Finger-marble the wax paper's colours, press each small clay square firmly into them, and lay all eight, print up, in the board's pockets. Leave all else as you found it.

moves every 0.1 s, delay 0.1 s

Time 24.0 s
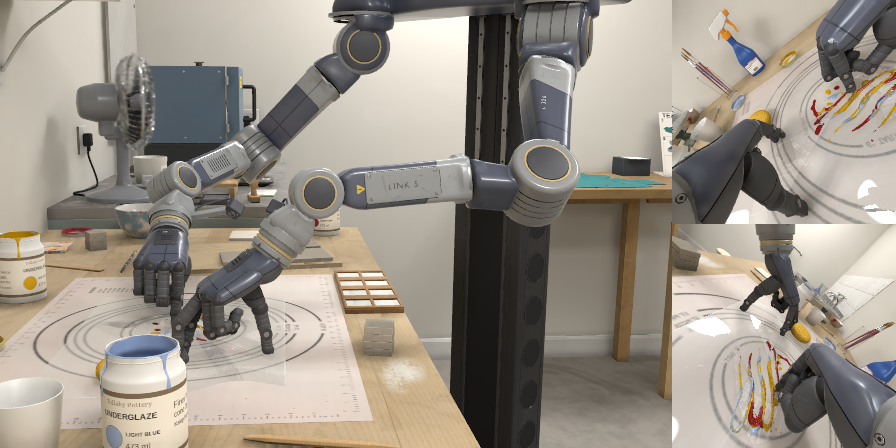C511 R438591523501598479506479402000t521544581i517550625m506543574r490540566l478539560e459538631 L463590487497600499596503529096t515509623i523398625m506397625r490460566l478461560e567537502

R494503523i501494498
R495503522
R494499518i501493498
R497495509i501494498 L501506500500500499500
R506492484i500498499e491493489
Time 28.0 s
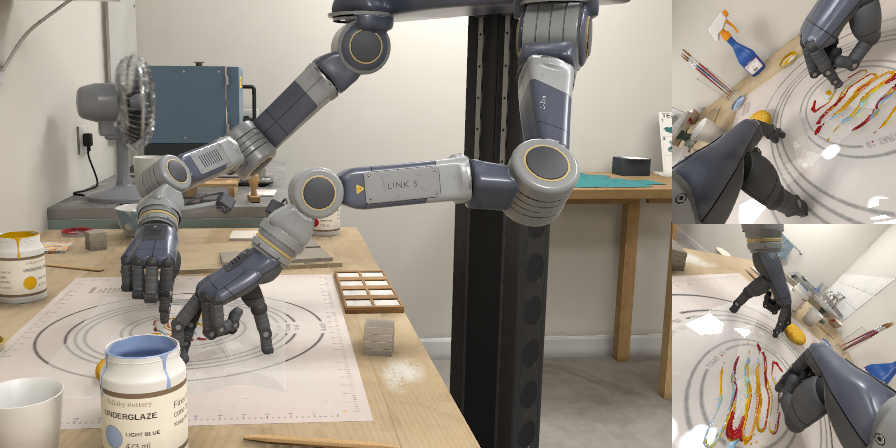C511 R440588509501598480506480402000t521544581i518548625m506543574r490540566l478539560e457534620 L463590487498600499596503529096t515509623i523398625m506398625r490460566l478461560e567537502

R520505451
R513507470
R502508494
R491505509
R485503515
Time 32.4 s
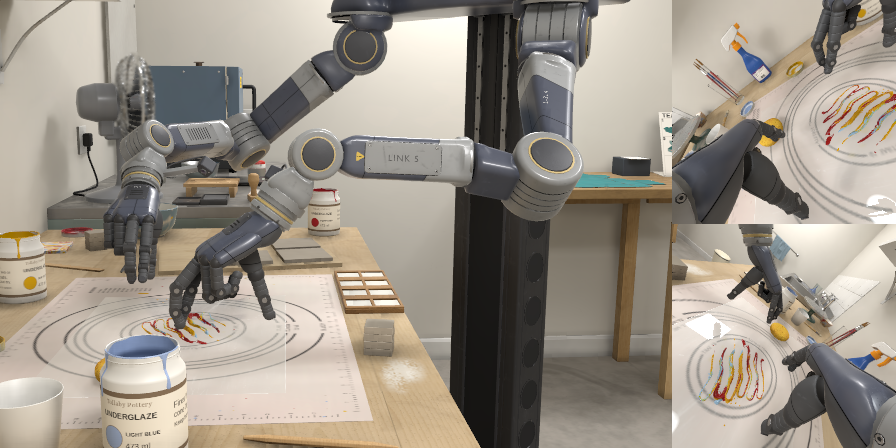C511 R427575529501598480506480402096t515490624i523603625m506601626r490540566l479539560e454532635 L463578487498600499596502529096t515511623i523397625m507394625r490460566l478461560e568534499

hold
Rt500504501i500498501m500498500 L501499501t500498501i500501500m500502500
R499499505500503500500t500513502i500489501m500488500 L503492500500502502500t500490501i500510500m500511500
R496499512500506500500t500515502i500488501 L506483498500505504500t500488501i500510500m500512500
R493498520501511500500i500490500m500488500 L517478490500508505500t500488501m500512500
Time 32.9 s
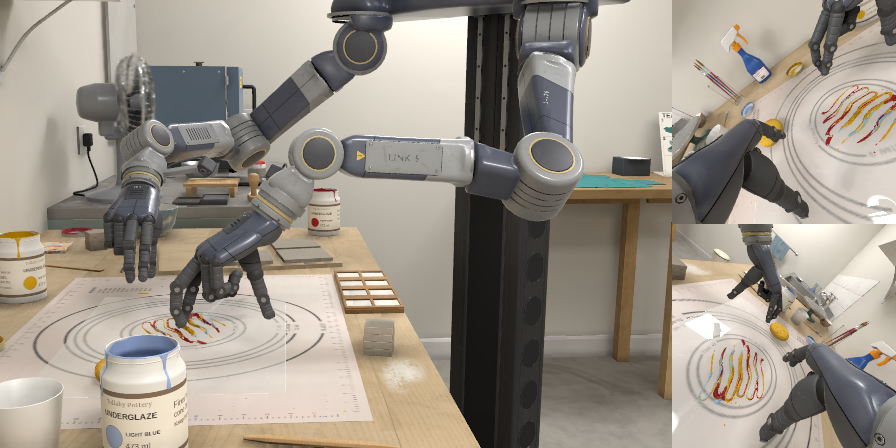C511 R427575530500598480503480402087t515495624i523597626m506598625r490540566l479539560e455533637 L464576487496600499596504527089t515507624i523405627m506401625r490460566l478461560e570535498

R490498527501515499500t500505500i500491499m500488500 L529477480500511507500i501508499m500512500e532498492
R488498532501517499500i500490499m500488500 L537475474501512508500i501511500m500512500
R487498534502518499500t500501498i500490500m500495500 L540473473502513508500t500498498i500511500m500511500
R487498534502519499500t500507499i500495500m500495500e513505523 L543472478502514509500t500494499i500505500m500505500
R486498534501519499500t500510500i500497500e514505521 L545473484503514509500t500492499i500503500m500503500
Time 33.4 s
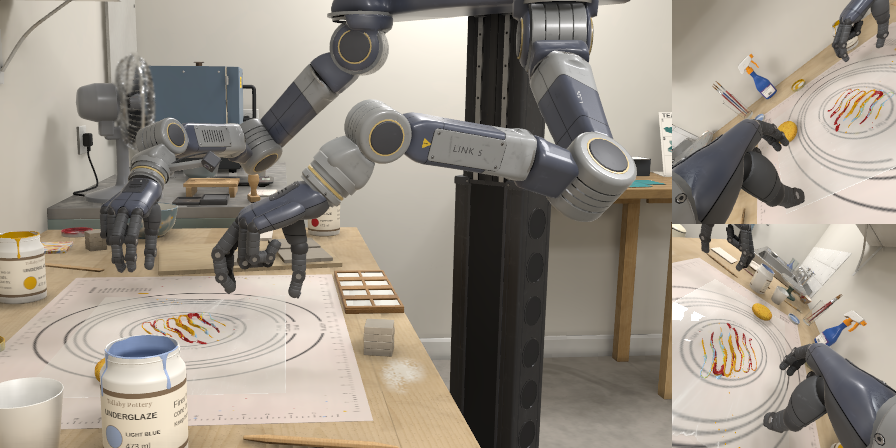C511 R420574546496598483473482405062t515505625i523581625m506583625r490540566l479539560e462536651 L480563475483598503598517506061t515495625i524419626m506419625r490460566l478461560e589535496

R486498534501519499500t500502500i500498500m500496500 L548477494503515509500t500501500
R486498534502519499500t500501500m500499500 L551481503504515509500t500497500i500505499m500504499r500500499l501500499
R487498534502518499500t500501500m500499500 L552484511505515508500t500495500i500501500m500501500l501500500
R486497534502518500500t500508499i500497500m500497499r500500499l500500499 L551487517505514507500t500494500i500501500m500502500
R486498534502519500500t499500500i501500500m501500500r500500501l501500500 L550489521505514507500t500499500i500498500m500499500e523509518
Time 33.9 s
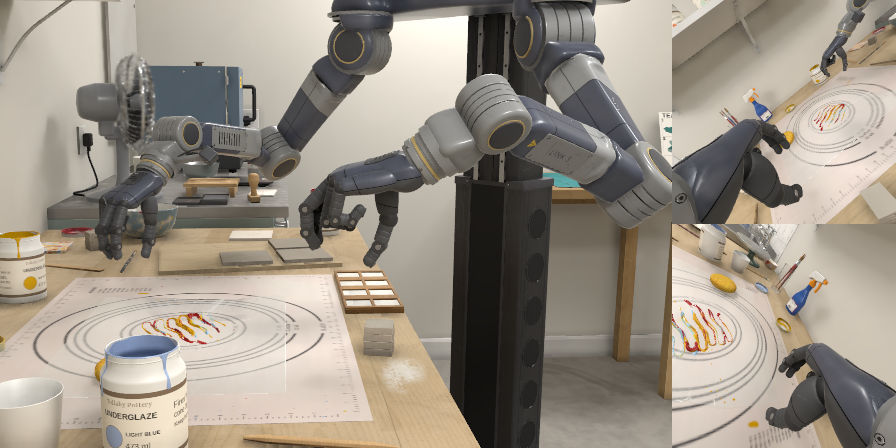C511 R412573566492599487439485422051t515513624i523578625m506578625r490540566l479539560e472541659 L509551476468593517591535480050t515487624i524422625m506422625r490460566l479461559e604540504

R486498534501519499500t500501500i500501500r500500501 L549491523505514507500t500498500m500499500e521508518
R486498534501519499500m500502500 L549492523505514506500t500499500e518508519
R485498533502518499500t500501500i500501500 L548492523505514506500e515507519
R485498534502518499500r500500499 L546492523505513506500e513505517
R486498534501519499500 L543493521505512506500e511504515
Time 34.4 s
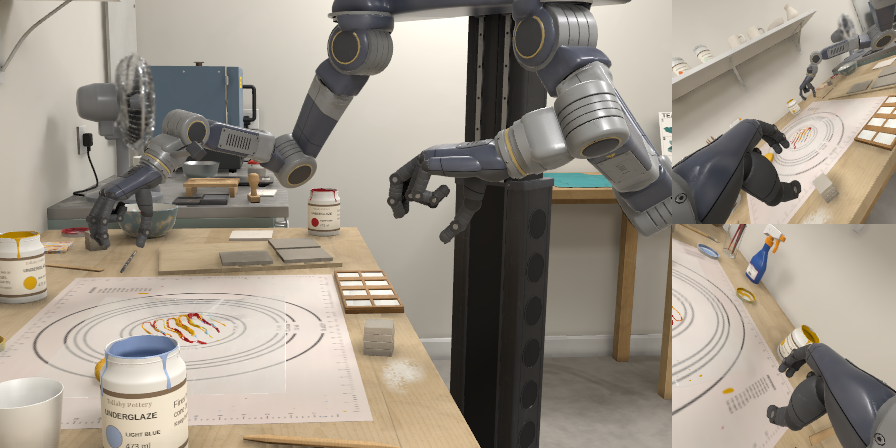C511 R404572583491599492417488445051t515514624i524579625m506579625r490540567l479539560e479545661 L532546487461587531580548464049t515486625i524421625m506421625r490460566l479461559e615544515

R486498534501519499500 L534494517504510504500e512500510
R485498534501519499500 L523496512503507502500e513495503
R485498534501519499500 L512499507502504500500e510495500
R486498534500518499500
R486498534500518499500e498497502 L501500501
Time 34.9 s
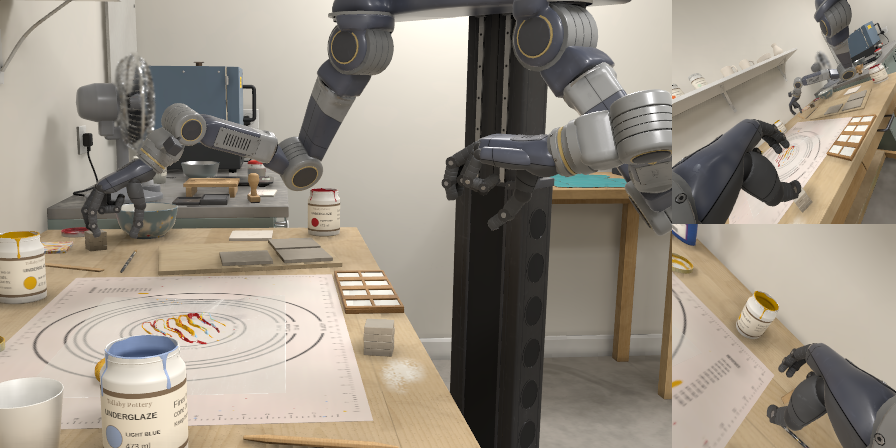C511 R396571604491600497402490481051t515514624i524579625m506579625r490540566l479539560e481546661 L545543494461583540572555457049t515486625i524421625m506421625r490460566l479461559e620543518

R485498534500519498500
R485498534500519498500
R486498534500518499500
R486498534500518499500
R486498534500519499500e490493502
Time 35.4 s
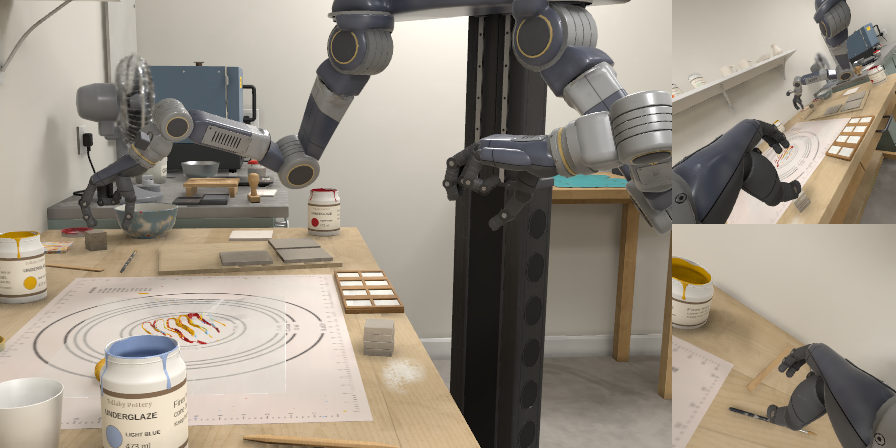C511 R388570620493600499401493513051t515514624i524579625m506579625r490540566l479539560e479544662 L545543494461583541572555457049t515486625i524421625m506421625r490460566l479461559e620543518

R485498534500519499500
R485497534499519498500
R486497534499519498500
R486498535500519499500
R486498534500518499500e486488501
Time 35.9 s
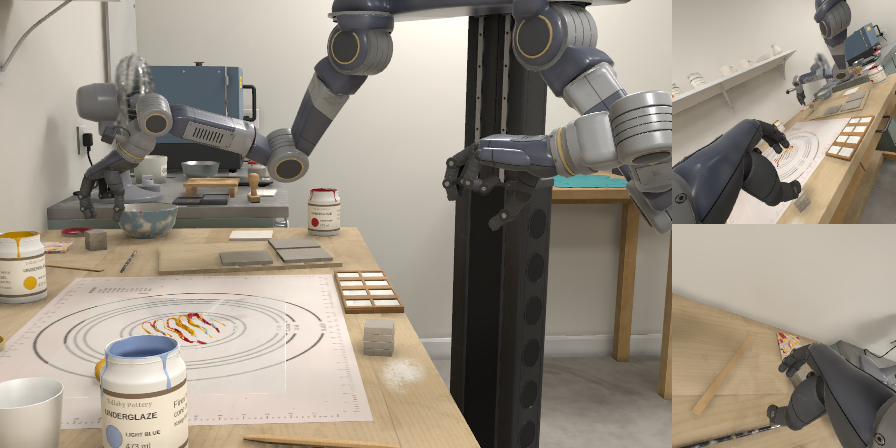C511 R380569639496600500412497548051t515514624i524579625m506579625r490540566l479539560e473540662 L545543494461583541572555457049t515486625i524421625m506421625r490460566l479461559e620543518

R486497534500518499500e484486502
R486498534500519499500e483486500
R486499534500519499500
R487502531500517499500
R489507527500514499500
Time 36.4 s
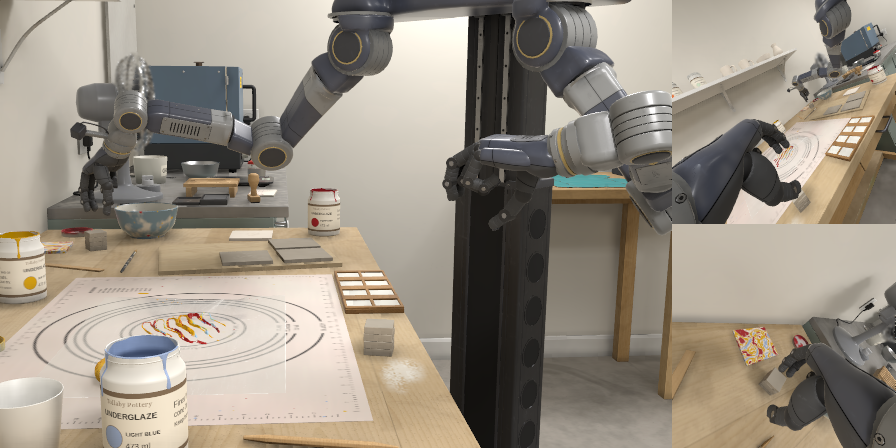C511 R372569658498600500434499575051t515514624i524579625m506580625r490540566l479539560e464533662 L545543494461583541572555457049t515486625i524421625m506421625r490460566l479461559e620543518

R493511518500510499500
R497512510500505500500
R499509504500502500500
hold
R501500500
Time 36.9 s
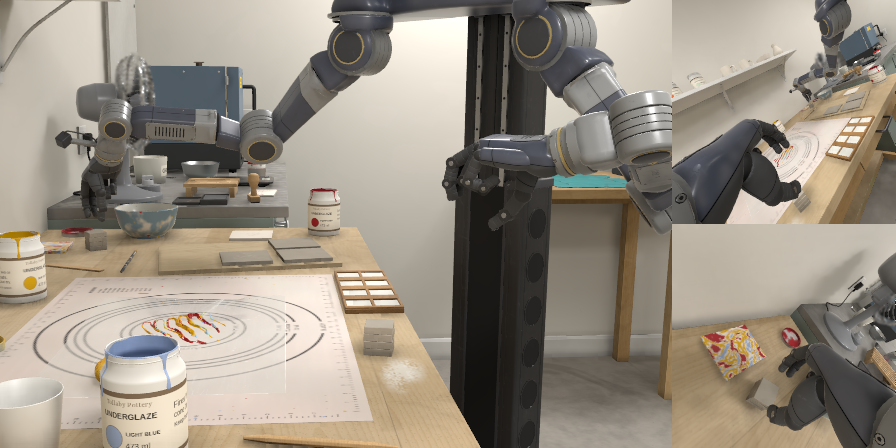C511 R369574665500600500444500583051t515514624i524579625m506580625r490540566l479539560e462531660 L545543494461583541572555457049t515486625i524421625m506421625r490460566l479461559e620543518

hold
hold
hold
R500506498
R500513497
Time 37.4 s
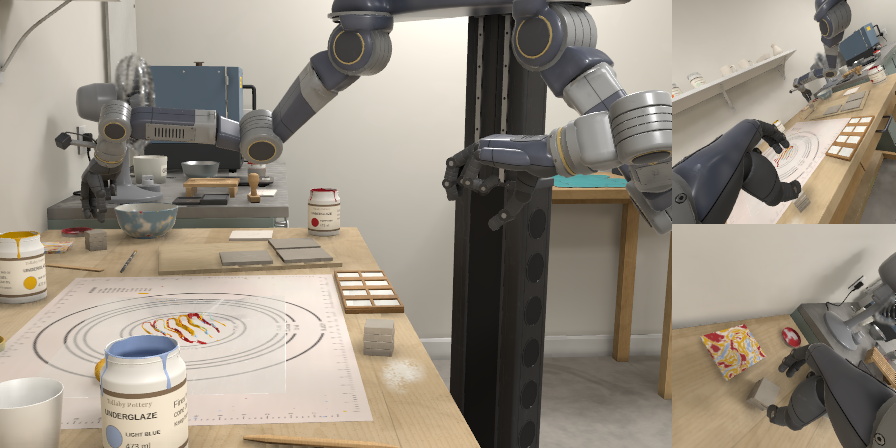C511 R369575664500600500444500583051t515514624i524579625m506580625r490540566l479539560e462531660 L545543494461583541572555457049t515486625i524421625m506421625r490460566l479461559e620543518

R500515498
R500513499
R501510500
R501507500t500504500i500496500m500496500
R501505500t500512500i500488500m500488500
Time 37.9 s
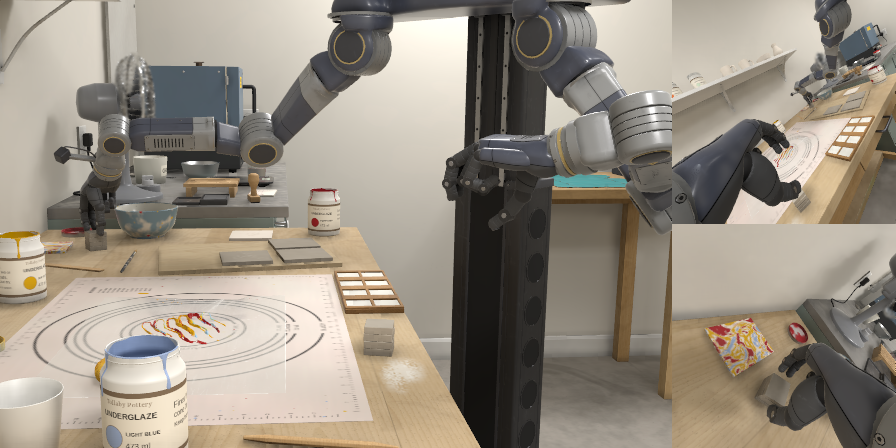C511 R369582663500600500444500583049t515515624i524579625m506579625r490540566l479539560e462533658 L545543494461583541572555457049t515486625i524421625m506421625r490460566l479461559e620543518

Rt500508500i500492500m500492500
R501500500t500505499i500498499m500498499l500500499
Rt501509498i499497499m500498499r500500497l500500498
Rt501514497i499494499m500495498l500500497
Rr500500497
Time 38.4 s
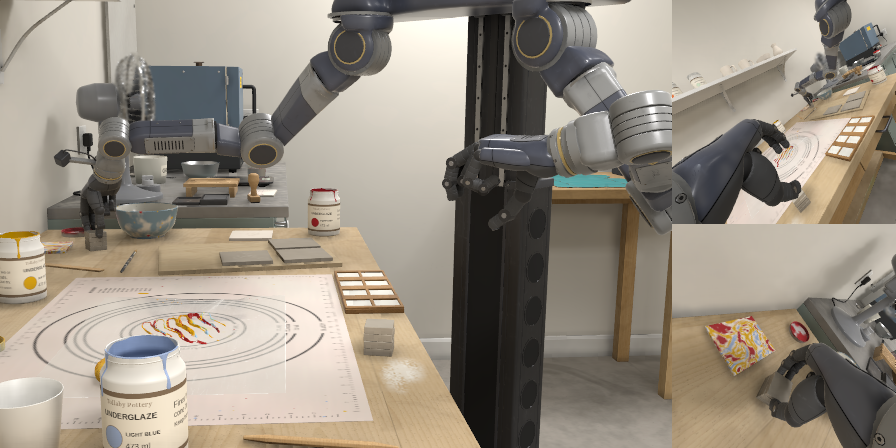C511 R369583663500600500444500583034t515523624i524572625m506572625r490540564l479539558e462533658 L545543494461583541572555457049t515486625i524421625m506421625r490460566l479461559e620543518

Ri499492499m500493499r500500497l501500497
R501498501t501513497m500493498r500500497
R501490501r500500497l501501498
R501481500r500500497l500500498e498494505
R501479500
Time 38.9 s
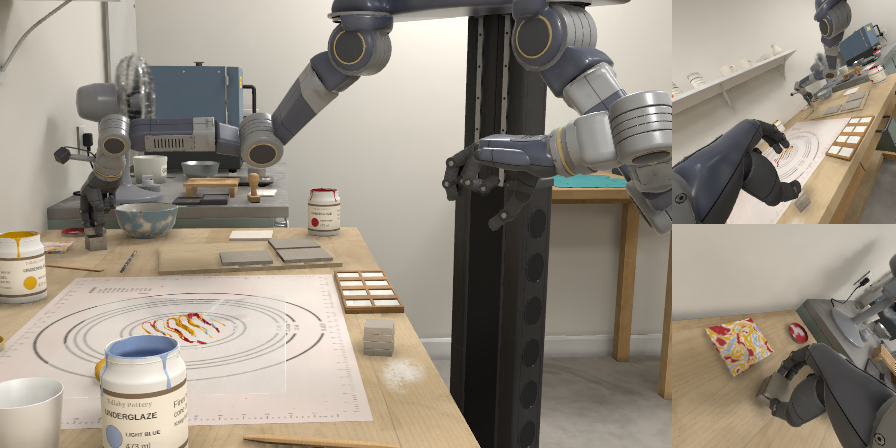C511 R369579663500600500444500583033t515523624i523571625m506571625r490540560l479540554e462532659 L545543494461583541572555457049t515486625i524421625m506421625r490460566l479461559e620543518

R501481501r500501498l500500498
R501488501
hold
Rt500513497r499501499l500501499
hold
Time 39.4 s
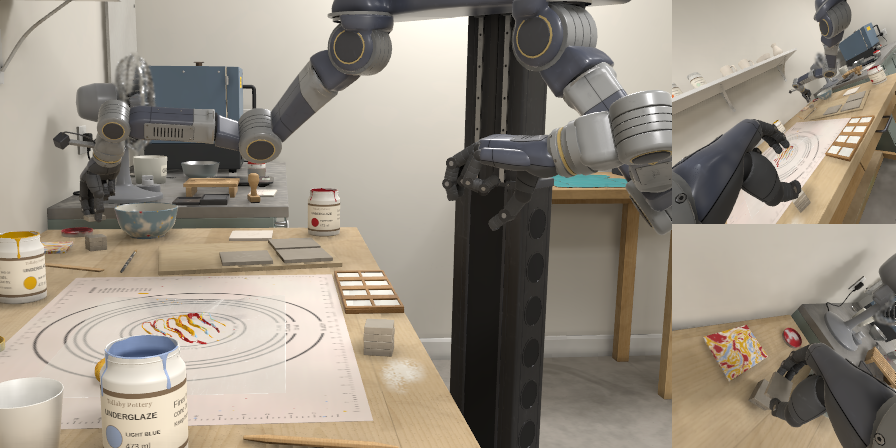C511 R369574663500600500444500583033t515523624i523571625m506571625r490541558l479540552e461531660 L545543494461583541572555457049t515486625i524421625m506421625r490460566l479461559e620543518

R502498500
R503493498500497501500r500501499l500501499
R505488494501493501500
R511489482501488501500
R518492469500485500500
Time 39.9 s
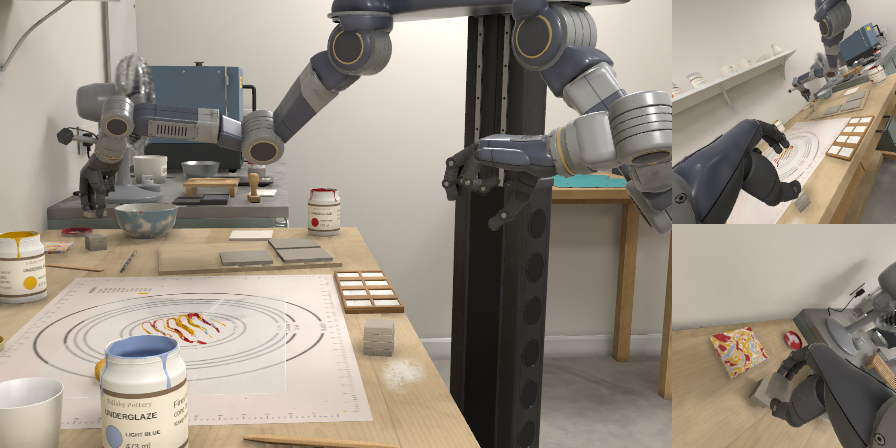C511 R371571660499600501436499577033t515523624i523571625m506571625r490542556l478541551e464533661 L545543494461583541572555457049t515486625i524421625m506421625r490460566l479461559e620543518

R523496460500483500500e517515502
R525499457500481500500e517514502
R526501456500481500500e516514499
R525502456500481499500e514513497
R525502456500481499500e512511496
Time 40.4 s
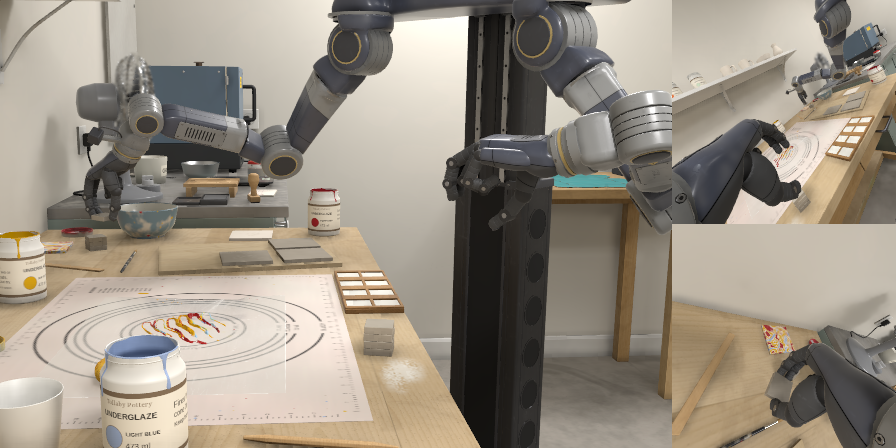C511 R384571636499600501414498550033t515523624i523571625m506571625r490542556l478542551e473541661 L545543494461583541572555457049t515486625i524421625m506421625r490460566l479461559e620543518

R525501456499481499500e511510495
R525501456499481500500e509509495
R525501456500481500500e507507495
R526501456500481499500e505506494
R525501456499481499500e503504494
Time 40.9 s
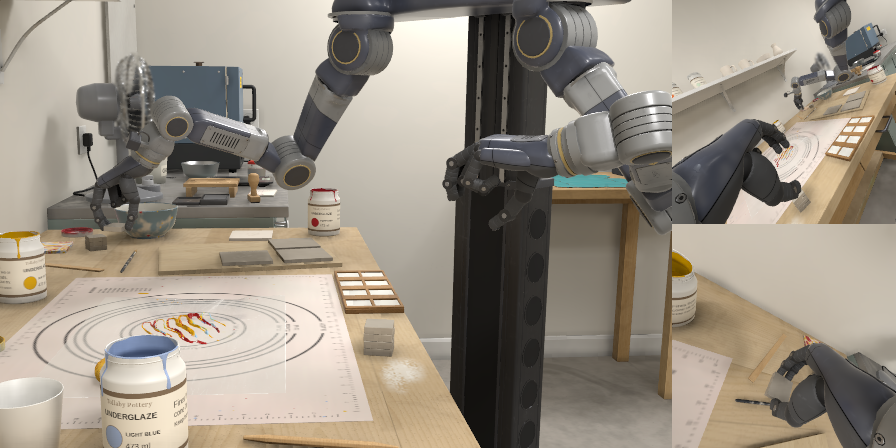C511 R397571611499600501401499517033t515523624i523571625m506571625r490542556l478542551e478546658 L545543494461583541572555457049t515486625i524421625m506421625r490460566l479461559e620543518

R525502456499481500500e501504494
R525501456500481500500e499502493
R525501456500481500500e496501492
R525501456500481500500e494500491
R525502456500481499500e492499490
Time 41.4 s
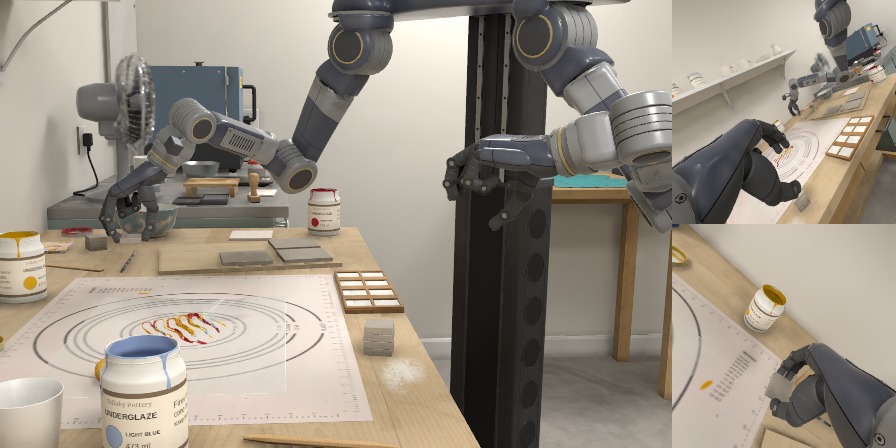C511 R411573584499600501403500477033t515523624i523571625m506571625r490542556l478542551e477547654 L546544494461583541572555457049t515486625i524421625m506421625r490460566l479461559e620543518

R525501456499481499500e490498489
R525501456499481500500t502513497i500493498r500501499e488497488
R525501456499481500500e486496487
R525501457500482500500e485494484
R525501457500482500500e484493482
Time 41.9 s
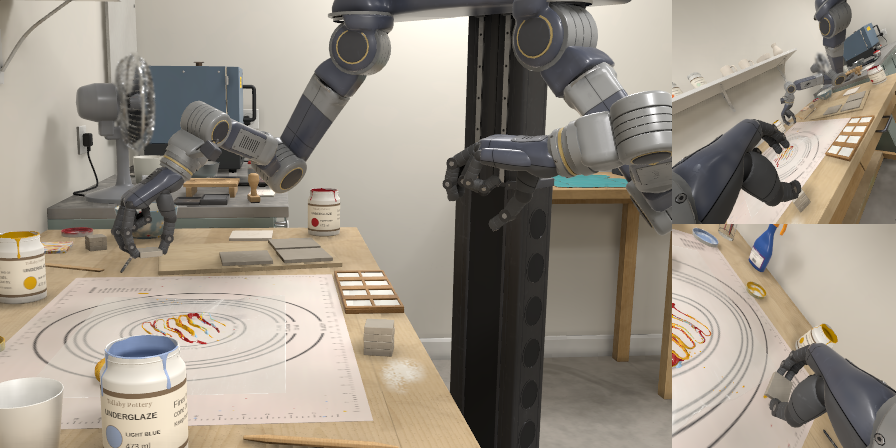C511 R424573559500600501417500445033t515523624i524571625m506571625r490543556l478542551e470545647 L546543493461583541572555457049t515486625i524421625m506421625r490460566l479461559e620543518

R525501456499481500500e484492480
R524501456499481500500e484492478
R524502456499481500500e485491475
R524506458500482500500e487491474
R520518465500485500500e494496478
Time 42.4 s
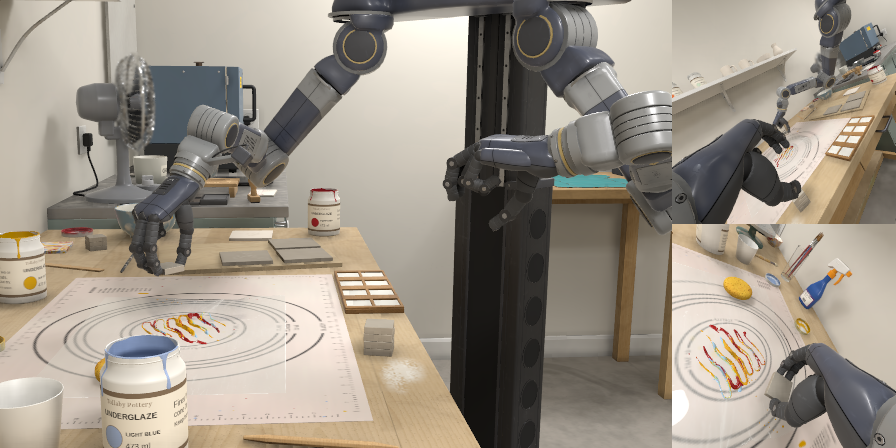C511 R436575537500600501439500421033t515523624i524571625m506571625r490543556l478542551e461540635 L546543493461583541572555457049t515486625i524421625m506421625r490460566l479461559e620543518

R515529474499489500500e501502484
R509530487499494500500
R503524497
R500515501
R500509502499500500500t501510498i499495499m499496499
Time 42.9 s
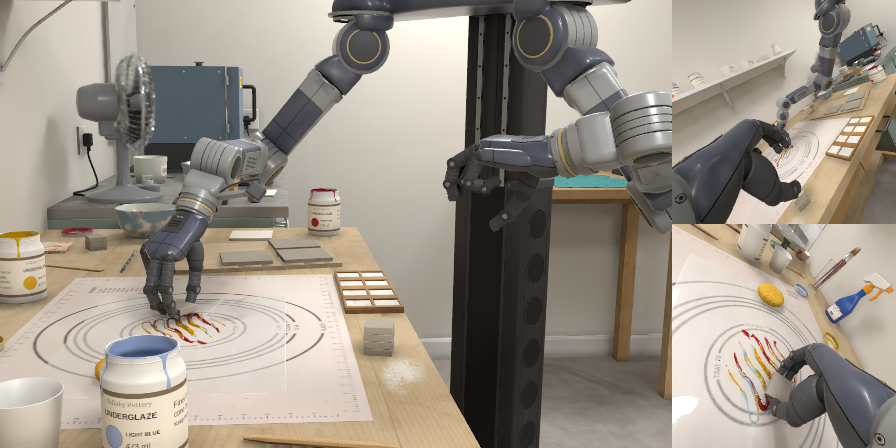C511 R440588529500600500448500415033t515523624i524571625m506571625r490543556l478542551e463542630 L546544493461583541572555457049t515486625i524421625m506421625r490460566l479461559e620543518

R500505502t500503500i500498500m500498500
Rt500499500i500501500m500501500
R500501501t500498500i500502500m500502500
R500499501t500497500i500503500m500504500
R500496502t500496500i500504500m500504500
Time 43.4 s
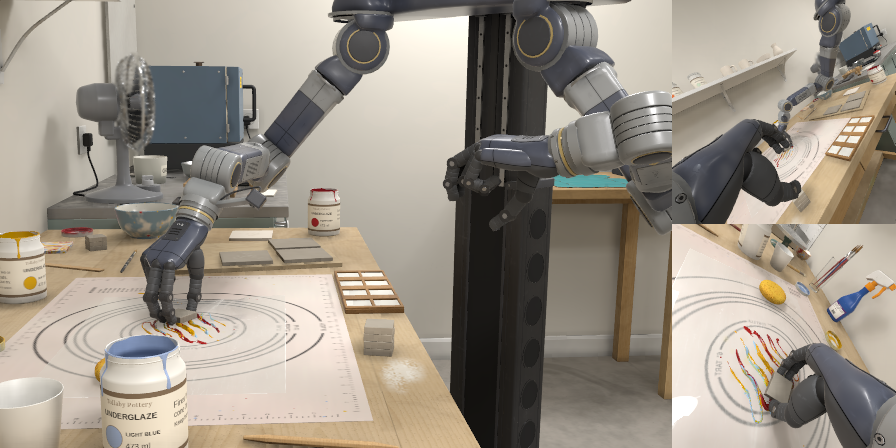C511 R440590530500600500448500415038t515520624i524573625m506574625r490543556l478542551e464543630 L546544493461583541572555457049t515486625i524421625m506421625r490460566l479461559e620543518

R501493503r500499501l500499501
R502491505i500503500m500502500r500499502
R505490508t500498500r500499505l501498505
R507493512m500501500r500499504l501499504
R508498515r500499507
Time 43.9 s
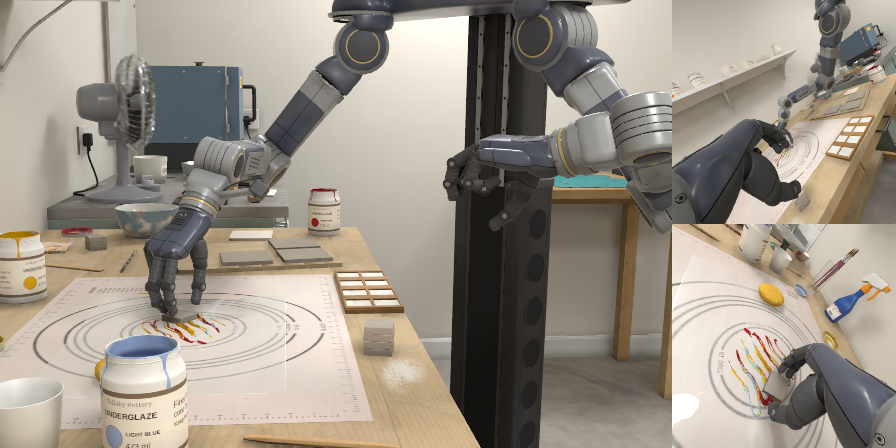C511 R442586533500600500448499415046t515516624i524577625m506577625r490541560l479539555e465543633 L546544493461583541572555457049t515486625i524421625m506421625r490460566l479461559e620543518

R507502512l500500502e505503510
R505505508r500499504
R503507505r500500502l500500502
R501507503
R501507503l500500502
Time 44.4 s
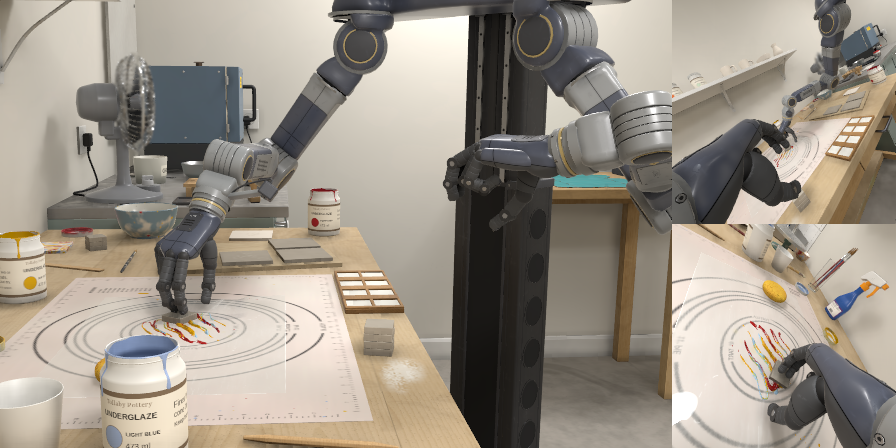C511 R444588536499600499448499415047t515516624i524577625m506577625r490540566l478540557e468545637 L546543493461583541572555457049t515486625i524421625m506421625r490460566l479461559e620543518

R501509503
R501510503m500501501
Ri499500501l501500501
R502510503
Ri499500501
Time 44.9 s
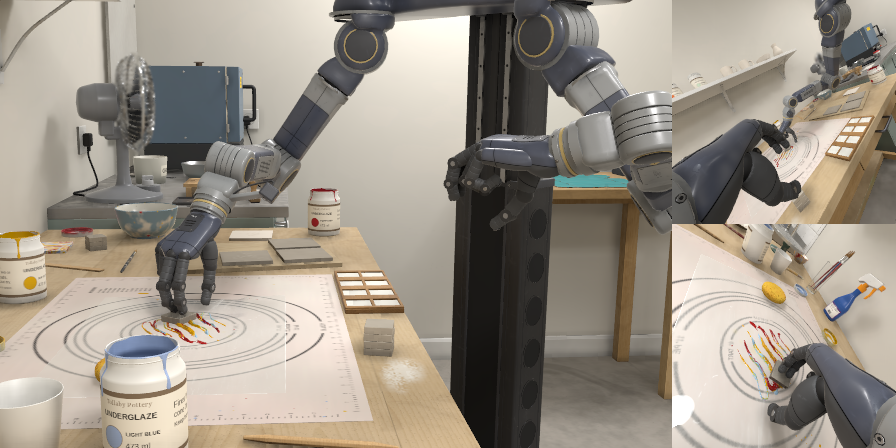C511 R444588536498600497448497415047t515516624i524578625m506578625r490540566l479539559e469546638 L546544494461583541572555457049t515486625i524421625m506421625r490460566l479461559e620543518

hold
hold
R501504502
R500498501
R498496497i500499500m501500501
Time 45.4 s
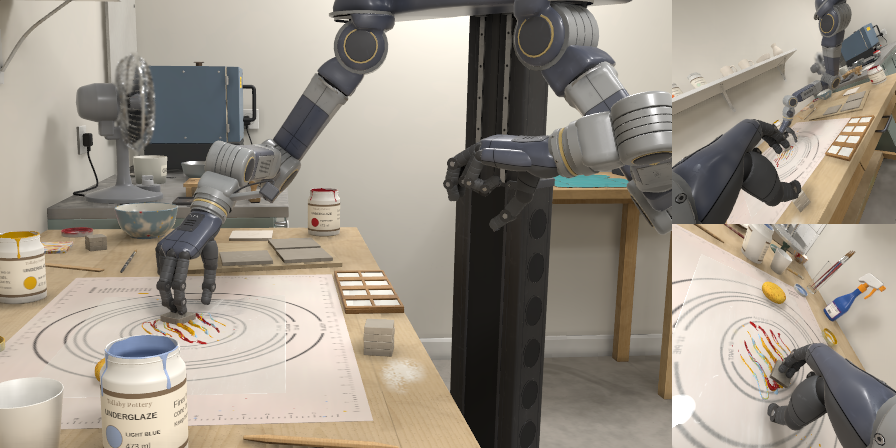C511 R444588536499600499448499415048t515516624i523578626m506579626r490540566l479539559e468545637 L545544493461583541572555457049t515486625i524421625m506421625r490460566l479461559e620543518

R496495493
R494495488
R493498485m500499499
R494501488
R496504493
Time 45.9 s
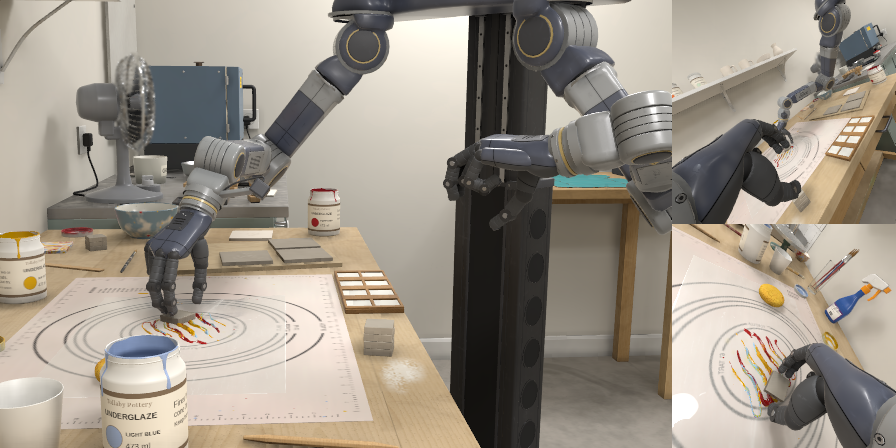C511 R441587530500600500448500415047t515516624i523578626m507577625r490540566l479539559e464542630 L546543493461583541572555457049t515486625i524421625m506421625r490460566l479461559e620543518

R498506498
R499507500
R500506502
R501504501t500504500i501495499m500496500
R501503501t500511500i501494499m500490500
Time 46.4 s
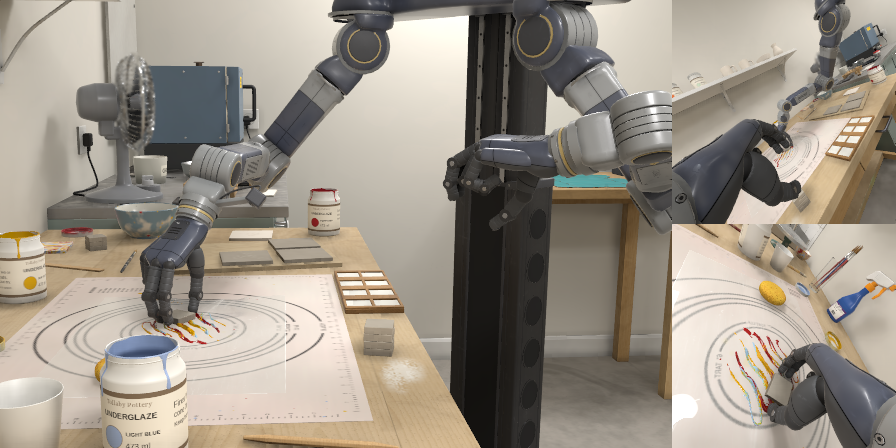C511 R440590529500600500448500415044t515517624i524575625m507575625r490540566l479539559e464543630 L546543493461583541572555457049t515486625i524421625m506421625r490460566l479461559e620543518

Rt500510500i500495500m500495500
Rt500505500i500496500m500495500
Rt500499500i500496500m499500500
Rt500503500i500499500m499498500
R500502501t501510498i499497499m500496498r500500498l500500499
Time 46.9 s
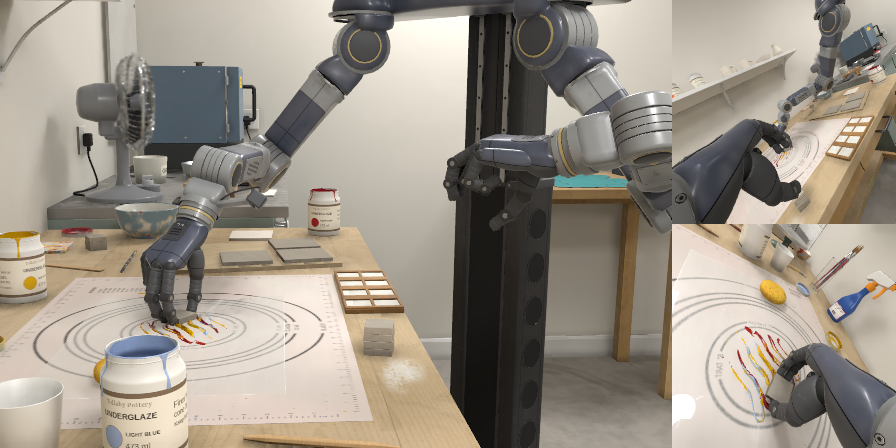C511 R440590529500600500448500415036t515520625i524571625m506571625r490540566l479539559e464543630 L546544493461583541572555457049t515486625i524421625m506421625r490460566l479461559e620543518

Rt501516497i499494499m500493498r500500497l500500497
R500500502t501517496m500493498
R500492501r500500497l501500497e494496500
R500481501499500499500i499493499r500500497
R502468502498502496500l501501498
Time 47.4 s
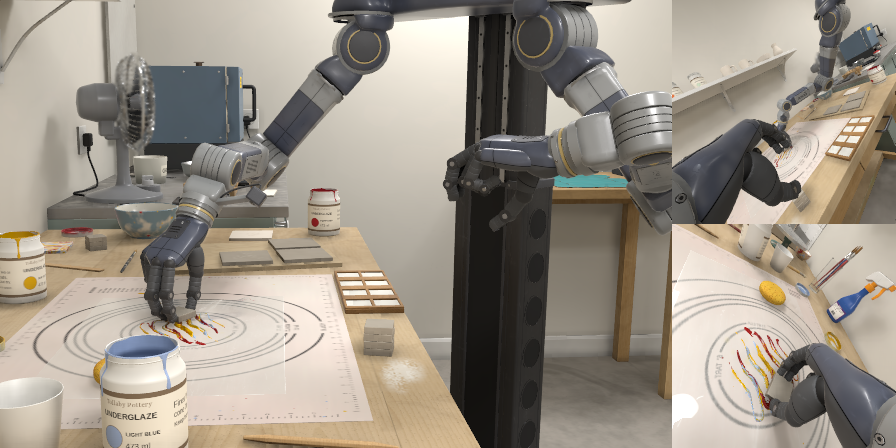C511 R440585529501600499447500415033t515523624i524571626m506570625r490540561l479540555e462541630 L545544493461583541572555457049t515486625i524421625m506421625r490460566l479461559e620543518

R506461503496503492500r500500497l500500498 L500499502500500501500
R508466503494505487500 L495499503502500502500
R508476503493506484500r500501497l500500498 L487498505505499503500
R509482503493506484500 L477497508509498505500
R508484503493506484500e503502505 L470496510513498507500
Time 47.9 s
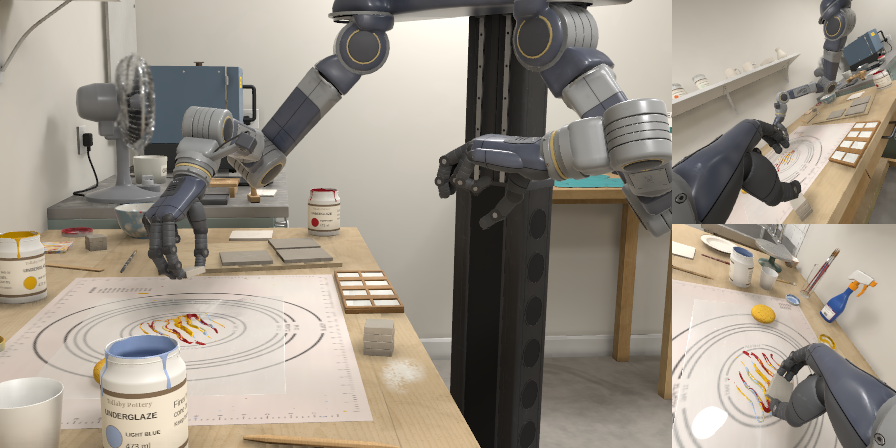C511 R445570529525596486439504421033t515523624i523571626m506570625r491541558l479540552e462541632 L538542496456575548569563464049t515486625i524421625m506421625r490460566l479461559e617545519

R509484503493506483500r499501498l500501499e503502506 L467495512515498508500
R509483504493507483500 L465495513515498509500
R510484504493507484500 L464496513515497509500
R510484503493506484500r500502499l500501499 L464496513515497509500e483510508
R509484503493506484500 L464496513515497509500
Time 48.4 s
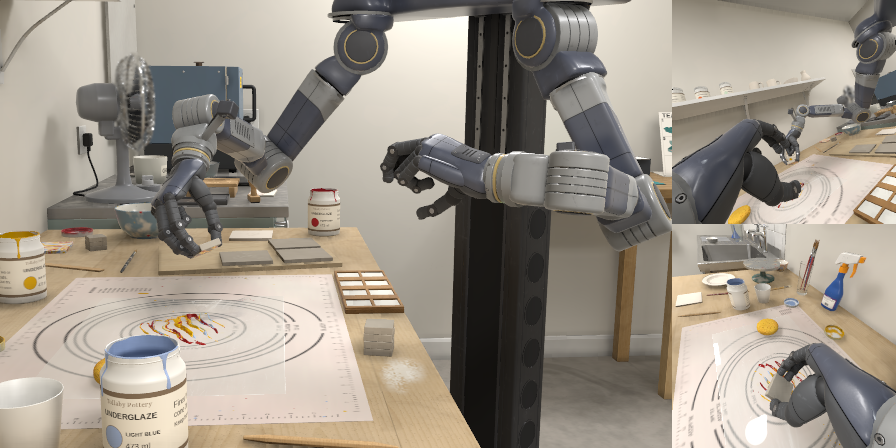C511 R451561530550581469433514427033t515523624i523571626m506570625r490543556l478542551e466544635 L518539503443551565558580488049t515486625i524421625m506421625r490460566l479461559e607551523

R509484504493506484500 L464496513515497509500
R510484504493507484500 L464496513515497509500
R510484503493507483500 L464496513515497509500
R511485503492506483500 L464496514515497509500
R511485503492506484500 L464497514515497509500e484504504
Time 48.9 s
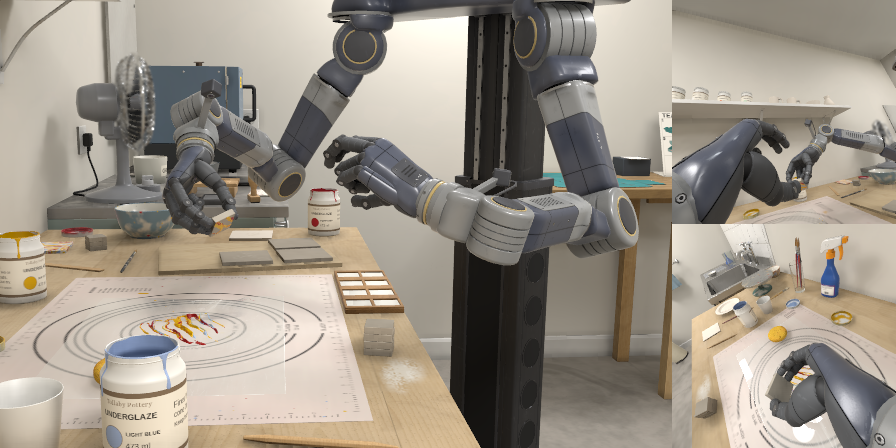C511 R457551530567557452430525433033t515523624i523571626m506570625r490543556l478542551e473549636 L497536511434520572544588515049t515486625i524421625m506421625r490460566l479461559e596556528

R511485503493506484500 L465497514514498508500
R511484503493506484500 L467497514513498507500
R511485503493507484500e517508503 L472497515510498505500
R512485503493507484500 L478498516506498503500
R513485503493506484500 L485499514502499502500
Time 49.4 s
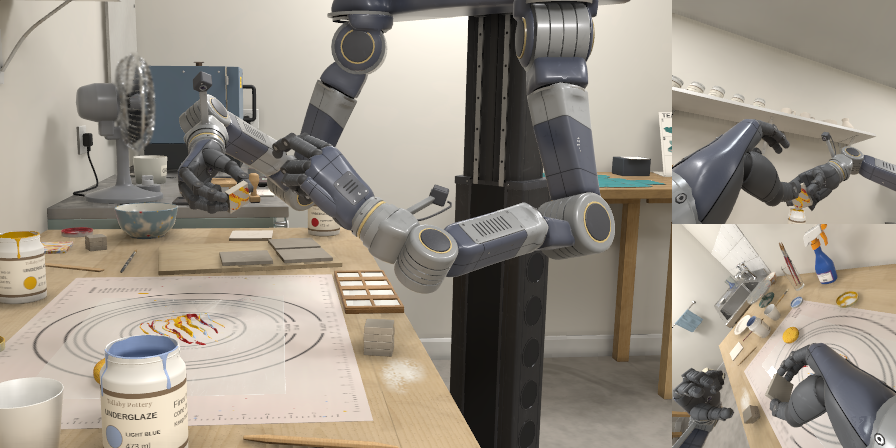C511 R463542531573528437431538438033t515523624i523571626m506570625r490543556l478542551e484554638 L481534519431501573535588533049t515486625i524421625m506421625r490460566l479461559e589557529

R512485503493506484500 L490499511
R512486502493506484500 L495499506
R512487501493505486500
R513490497495504490500
R515494492497502493500
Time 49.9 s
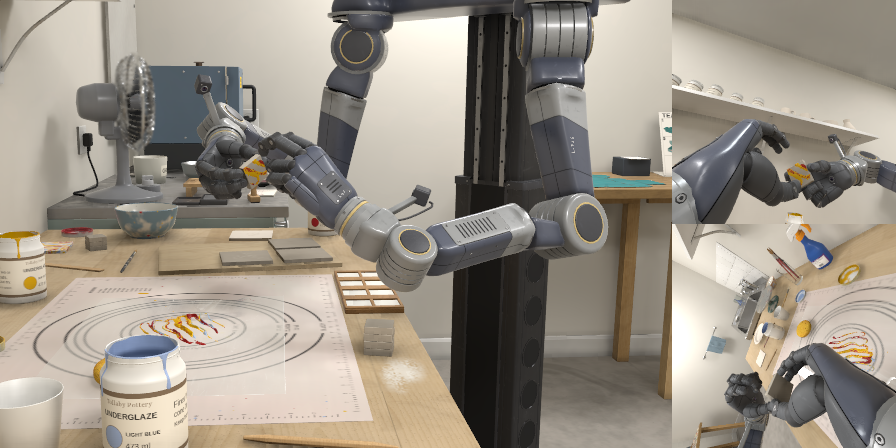C511 R469535530570502428436547439033t515523624i523571626m506570625r490543556l478542551e496559636 L479534521431500573535588533049t515486625i524421625m506421625r490460566l479461559e587557529

R516496488
R515499487499501499500
R513499488
R511499491
R507499495
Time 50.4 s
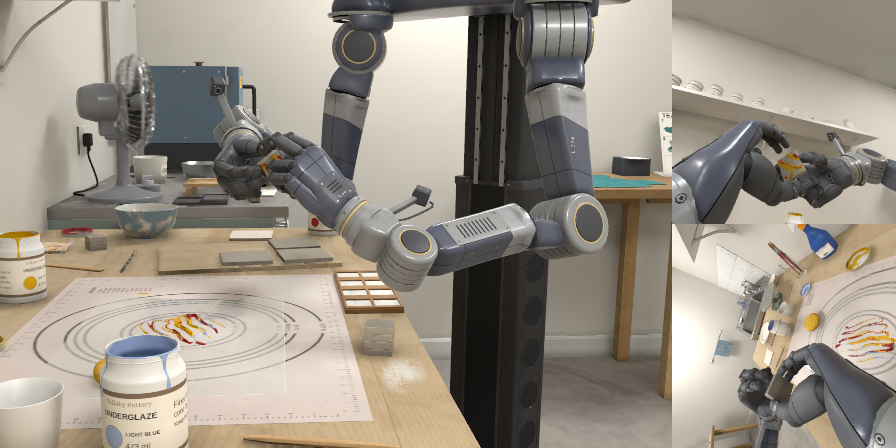C511 R476534524569500428436547439033t515523624i523571626m506570625r490543556l478542551e497559635 L479534520431500573535588533049t515486625i524421625m506421625r490460566l479461559e587557529

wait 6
R500500501
hold
hold
hold
Lt500491500i500508500m500508500
L500500501t500498500i500501500m500501500
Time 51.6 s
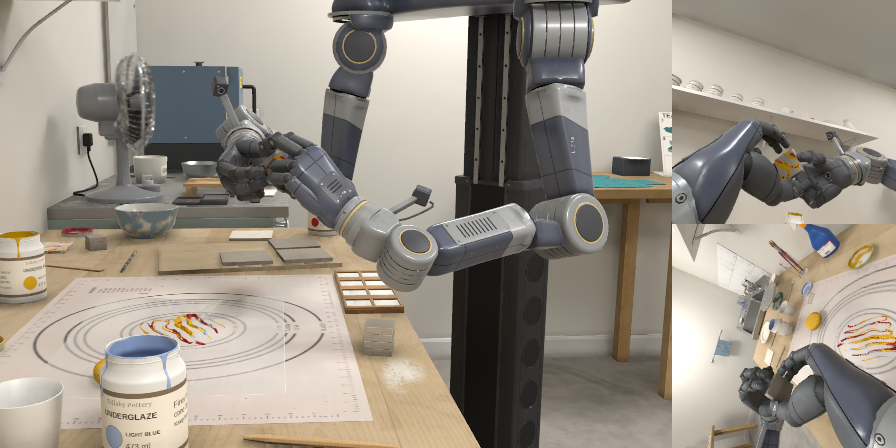C511 R476534523569500428436547439033t515523624i523571626m506570625r490543556l478542551e497559635 L479534520431500573535588533046t515484625i524423625m506423625r490460566l479461559e587557529

Lt500493499i500503500m500503499l500500499
Lt500496500i500504500m500505500l500500501
Li500505500m500504500l500500501
Lt500502500i500504500m500504500
Lt500499500i499500500m500501500
